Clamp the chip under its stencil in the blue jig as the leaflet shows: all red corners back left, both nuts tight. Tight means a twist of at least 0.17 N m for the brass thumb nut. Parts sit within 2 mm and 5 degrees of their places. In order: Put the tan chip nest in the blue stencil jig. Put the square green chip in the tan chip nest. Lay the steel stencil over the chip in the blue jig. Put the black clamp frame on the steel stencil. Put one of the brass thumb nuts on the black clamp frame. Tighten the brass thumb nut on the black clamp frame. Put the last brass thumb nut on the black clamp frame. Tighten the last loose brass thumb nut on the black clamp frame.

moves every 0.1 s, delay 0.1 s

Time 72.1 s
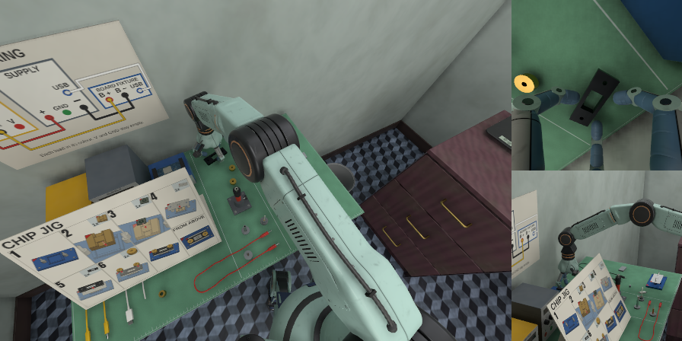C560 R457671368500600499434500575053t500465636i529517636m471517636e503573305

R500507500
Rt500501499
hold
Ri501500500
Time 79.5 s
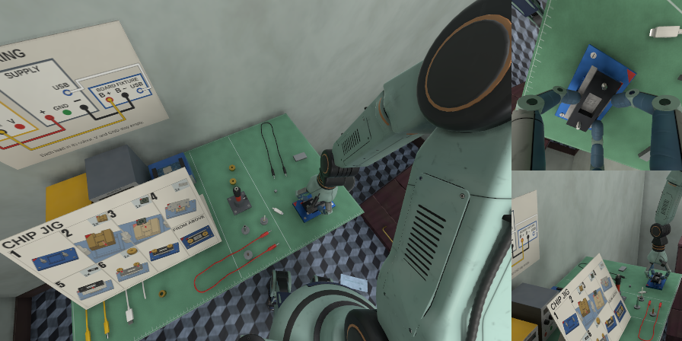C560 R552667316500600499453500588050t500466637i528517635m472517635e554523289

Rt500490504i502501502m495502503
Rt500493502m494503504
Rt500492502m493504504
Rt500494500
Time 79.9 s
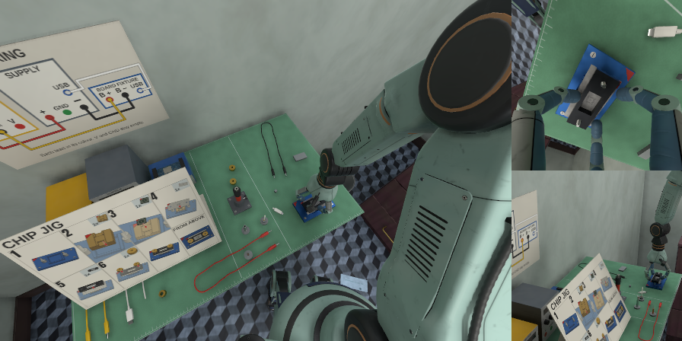C560 R552667316500600500453501588056t500466640i534520641m470517639e554523289

Rm492505504
Rm491505504
Rt500498502m495503502
R500500500m500499499
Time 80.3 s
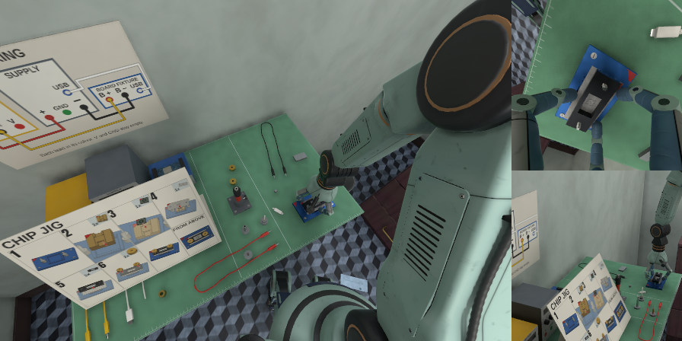C560 R552668316500600500453500588066t500460639i534521641m463522643e554523289

R500498500t500502501i500499500m503498498
R500497500t500501501
R500496500t500501501m503498499
R500493500t500501501
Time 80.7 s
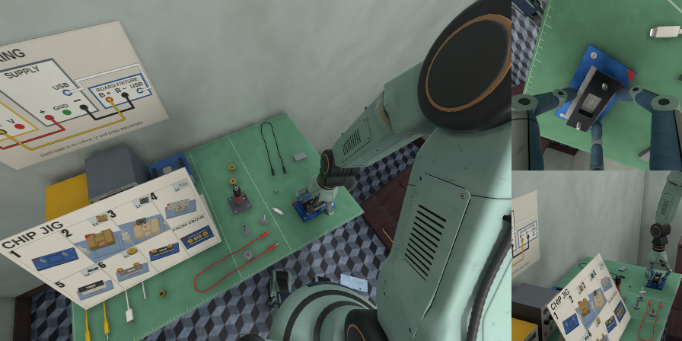C560 R552667316500600500453500588065t500459641i534520641m464521642e554523289

R500489500t500500501
R500484500t500501499
R500480500
R500483500
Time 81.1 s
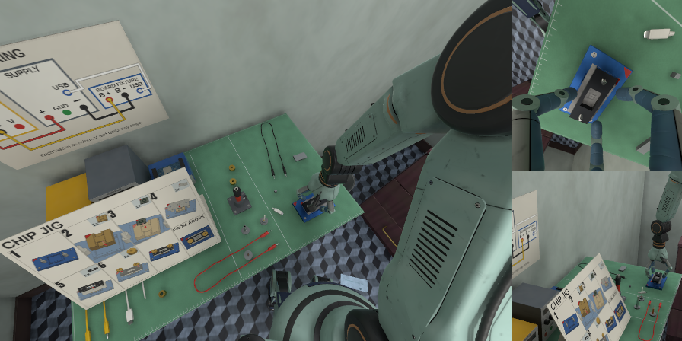C560 R552663316500600500453500588063t500460642i534520641m466520641e554520285

R500487500
hold
R499499500
hold
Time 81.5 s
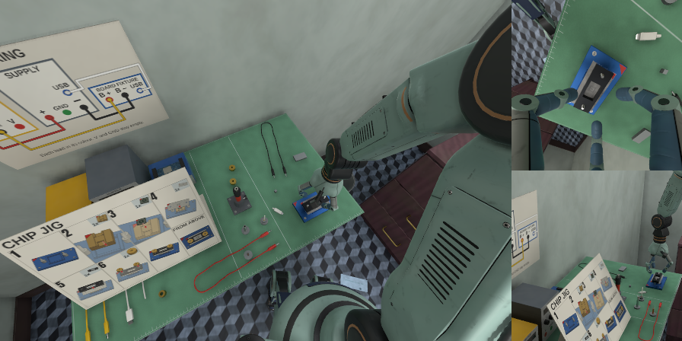C560 R552657316500600500453500588062t500461641i534520641m466520641e554516280

R500500500
R499499501t500502499i495497493m505497493
R491498505500498500500t500509494i490494491m510494491
R480497510500496500500t500511492i490494493m509495493
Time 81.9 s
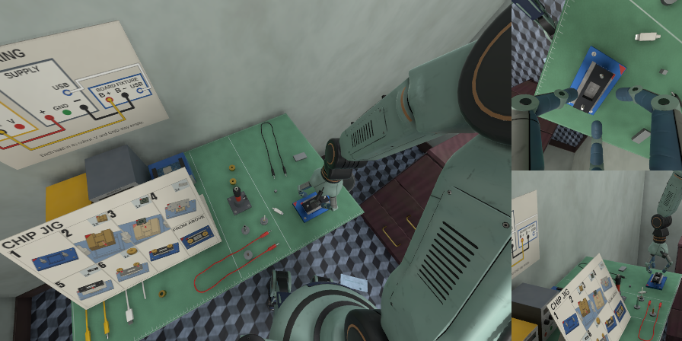C560 R552657316500600500453500588059t500462641i533519640m468519640e554516280

R467496516500493500500i497498497m503499497
R458496520500491500500t500504497i497498499m503499499
R453496522500491500500t500498503i497498498m504498498
R451495523500491500500t500492505i498499500m501499500
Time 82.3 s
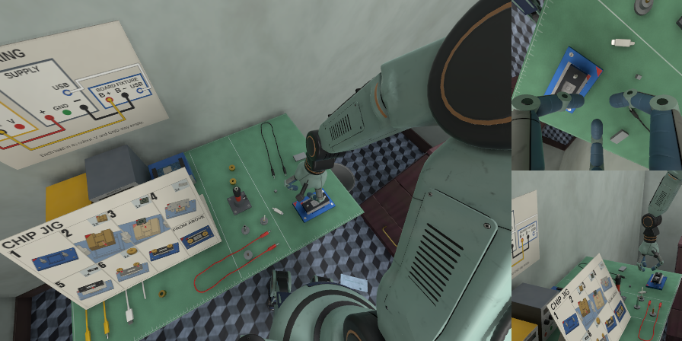C560 R539655323500600500445500583040t500473633i524514633m476515633e548517282

R451496523500490501500t500499499
R451498523501490501500t500504496
R451500523501490501500t500506496
R451501523500490501500
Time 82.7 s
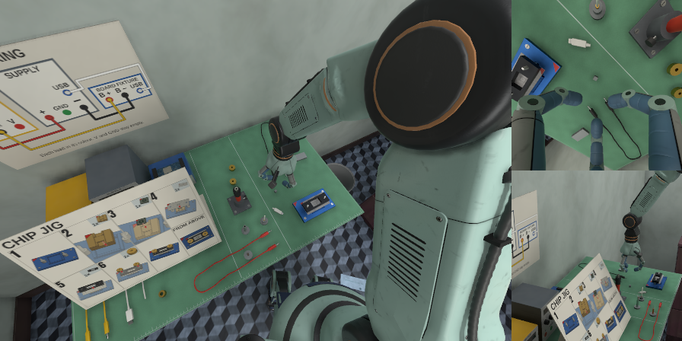C560 R517653333501600500433501574039t500470634i523513633m477513633e537522286

R452503523500491501500
R453505523500491501500
R454506523500490501500
R456509522501491501500
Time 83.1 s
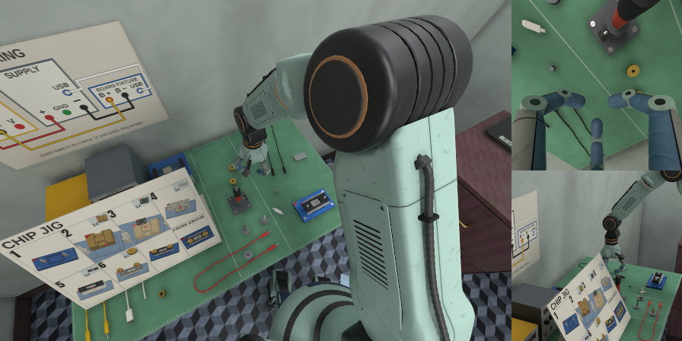C560 R496655343501600499423501564037t500473633i523513633m477514633e526530291

R464513517501493500500
R473516513501494500500
R482518509501496501500
R490518505
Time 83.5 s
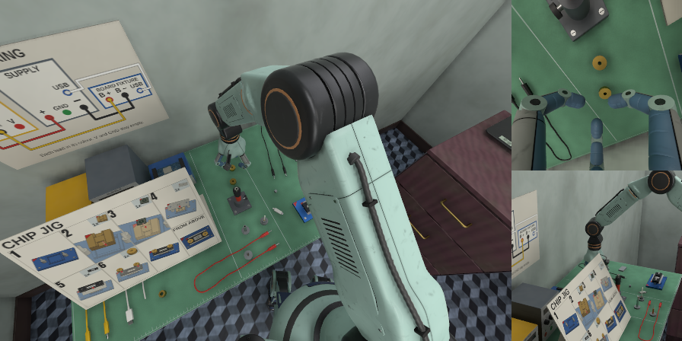C560 R480660351501600500416501554037t500473633i523513633m477514633e517542297

R496511502
hold
hold
hold
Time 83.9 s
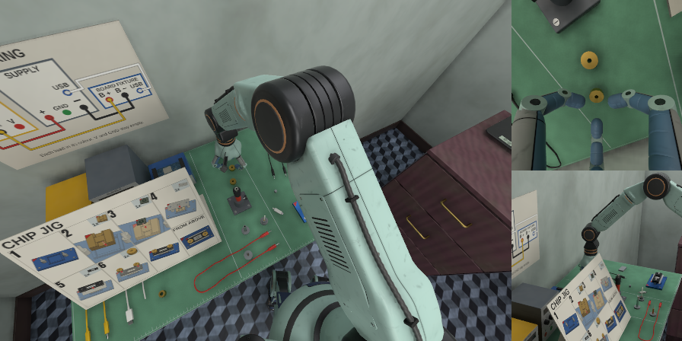C560 R477665352500600500415500553037t500473633i523513633m477514633e514546299

hold
R500508500
R500516499
R500517499
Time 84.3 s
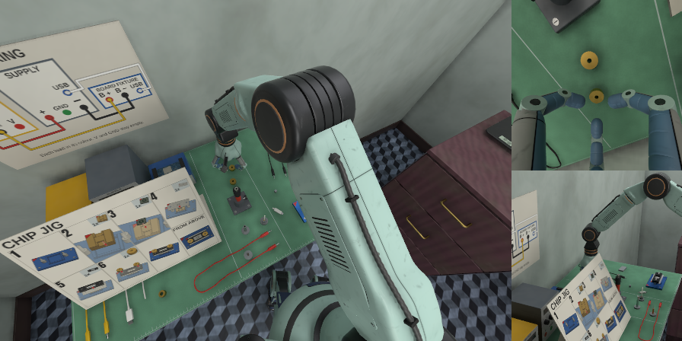C560 R477666352500600500415500553037t500473633i523513633m477514633e514547299

R500513500
R501512500
R501512499
R500507500
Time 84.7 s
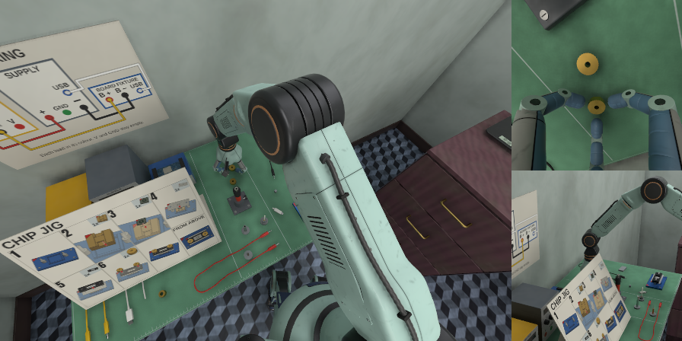C560 R477672352500600500415500553037t500473633i523513633m477514633e513551301

R500502500
hold
hold
Rt500504500i495497500m504497500
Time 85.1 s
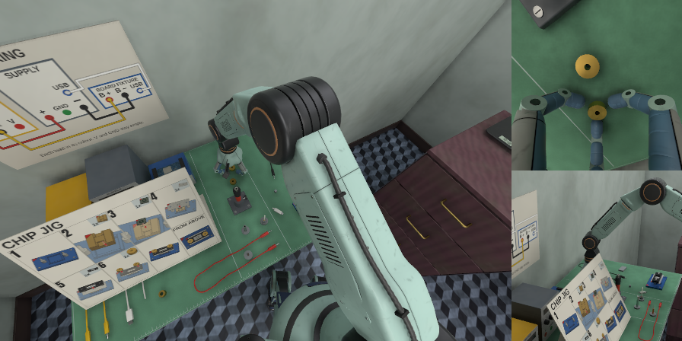C560 R477674352500600500415500553037t500473633i523513633m477514633e513552301

hold
Rt500504500i495497500m505497500
Rt500503500i495497500m505498500
Rt500503500i495497500m505498500
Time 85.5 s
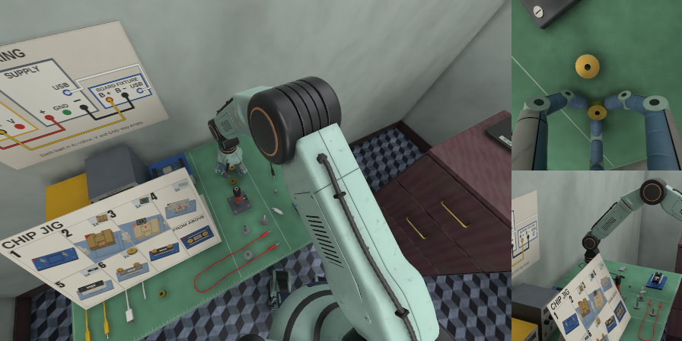C560 R477674352500600500415500553027t500478633i518510633m481511633e513552301

Rt500503500i498499500m505497500
Rt500504500i500500499m500500499
Rt500502500
Rt500501498i494497497m505497497
